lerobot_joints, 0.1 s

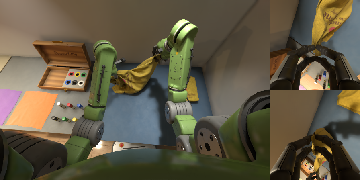R joints 3 -5 54 91 127 150 -77, 554 -185 275, 44 12 -89, -85 -27 -46, 0, tips 18 -8 146, 18 7 145, -18 6 144, -18 -9 146. L joints -19 -19 71 73 44 -142 90, 504 98 209, 29 9 -95, -90 -33 -30, 0, tips 19 9 145, 18 -6 143, -18 -4 143, -18 5 143. Torso joints 734. Base. Head -6 63. Camera 96 -7 780, 45 -4 -89, -10 -100 0
{"right_j1.pos": 2.8, "right_j2.pos": -4.6, "right_j3.pos": 53.9, "right_j4.pos": 90.5, "right_j5.pos": 127.2, "right_j6.pos": 150.0, "right_j7.pos": -76.6, "right_grip.pos": 0, "right_thumb_x.pos": 18.4, "right_thumb_y.pos": -8.0, "right_thumb_z.pos": 145.7, "right_index_x.pos": 18.4, "right_index_y.pos": 7.4, "right_index_z.pos": 145.2, "right_middle_x.pos": -18.4, "right_middle_y.pos": 5.6, "right_middle_z.pos": 144.5, "right_ring_x.pos": -18.4, "right_ring_y.pos": -9.3, "right_ring_z.pos": 145.8, "left_j1.pos": -19.2, "left_j2.pos": -19.3, "left_j3.pos": 71.1, "left_j4.pos": 73.0, "left_j5.pos": 44.4, "left_j6.pos": -142.0, "left_j7.pos": 89.5, "left_grip.pos": 0, "left_thumb_x.pos": 18.8, "left_thumb_y.pos": 8.9, "left_thumb_z.pos": 144.6, "left_index_x.pos": 18.4, "left_index_y.pos": -6.1, "left_index_z.pos": 143.2, "left_middle_x.pos": -18.4, "left_middle_y.pos": -3.8, "left_middle_z.pos": 142.8, "left_ring_x.pos": -18.4, "left_ring_y.pos": 5.2, "left_ring_z.pos": 143.2, "t1.pos": 734.0, "forward.pos": 0.0, "left.pos": 0.0, "turn_left.pos": 0.0, "pan.pos": -5.7, "tilt.pos": 63.0}

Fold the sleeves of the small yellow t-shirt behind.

{"right_j1.pos": 2.6, "right_j2.pos": -3.3, "right_j3.pos": 53.2, "right_j4.pos": 90.4, "right_j5.pos": 127.8, "right_j6.pos": 149.4, "right_j7.pos": -75.5, "right_grip.pos": 0, "right_thumb_x.pos": 18.7, "right_thumb_y.pos": 6.0, "right_thumb_z.pos": 138.9, "right_index_x.pos": 18.4, "right_index_y.pos": -12.2, "right_index_z.pos": 134.8, "right_middle_x.pos": -18.4, "right_middle_y.pos": -13.2, "right_middle_z.pos": 134.5, "right_ring_x.pos": -18.4, "right_ring_y.pos": 11.6, "right_ring_z.pos": 135.1, "left_j1.pos": -18.5, "left_j2.pos": -20.2, "left_j3.pos": 71.9, "left_j4.pos": 73.9, "left_j5.pos": 44.7, "left_j6.pos": -142.5, "left_j7.pos": 88.7, "left_grip.pos": 0, "left_thumb_x.pos": 18.6, "left_thumb_y.pos": -12.5, "left_thumb_z.pos": 132.4, "left_index_x.pos": 18.4, "left_index_y.pos": 22.6, "left_index_z.pos": 125.1, "left_middle_x.pos": -18.4, "left_middle_y.pos": 23.2, "left_middle_z.pos": 124.5, "left_ring_x.pos": -18.4, "left_ring_y.pos": -22.4, "left_ring_z.pos": 125.0, "t1.pos": 734.0, "forward.pos": 0.1, "left.pos": 0.1, "turn_left.pos": 0.0, "pan.pos": -5.7, "tilt.pos": 63.0}
